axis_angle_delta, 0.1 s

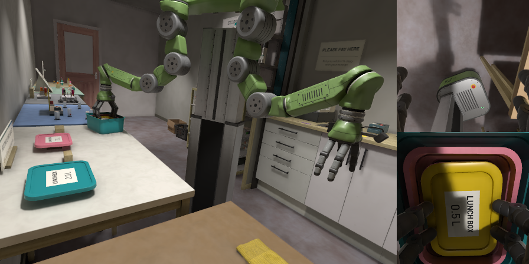R 134 -595 83, 0 -2 -100, 99 -15 1, 69, tips 18 -42 146, 18 43 146, -18 43 146, -18 -42 146. L 215 554 134, 0 -1 -100, 92 -40 0, 126, tips 18 74 147, 18 -74 147, -18 -74 147, -18 74 147. Base. Camera 947 479 357, -85 -47 -24, -50 86 10

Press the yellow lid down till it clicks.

right position: -0.1 0.6 -1.9; rotation: 1.00 0.02 0.01 0.8; gripper: 6.8; thumb: 0.0 -0.1 0.0; index: 0.0 -0.1 0.1; middle: 0.0 0.0 0.0; ring: 0.0 0.0 0.1
left position: 0.0 -0.1 0.1; rotation: 1.00 -0.04 0.00 0.2
